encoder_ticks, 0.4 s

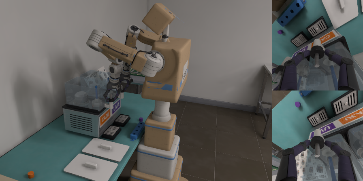R joints 111 -9 -116 112 -71 1 149, 328 -88 272, 23 -15 -96, 52 85 -1, 39, tips 0 -28 146, 0 27 147. L joints 114 8 -123 126 -50 -12 80, 328 97 271, 23 -15 -96, 53 85 -1, 39, tips 0 27 146, 0 -28 146. Torso joints 590. Base. Camera -260 1303 868, 30 -88 -37, -94 -34 3
3308,1946,734,3319,1246,2056,3742,39,0,-28,146,0,27,147,3342,2140,652,3476,1476,1909,2957,39,0,27,146,0,-28,146,590,0,0,2048

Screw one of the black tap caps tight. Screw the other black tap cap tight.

3327,2084,690,3461,1393,1906,3165,42,0,-29,146,0,29,147,3343,1974,691,3382,1326,2010,3620,42,0,29,146,0,-29,146,591,0,0,2048
